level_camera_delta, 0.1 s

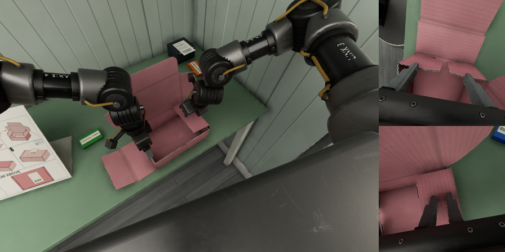R 0 579 441, -26 89 37, 81 0 58, 19. L -168 599 293, 1 100 0, -57 1 82, 89. Base. Head -20 58. Camera 687, 0 85 53, 100 0 0

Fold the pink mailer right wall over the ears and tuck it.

R508502507500500500540 L499511498501500501501 B500500500 E501500
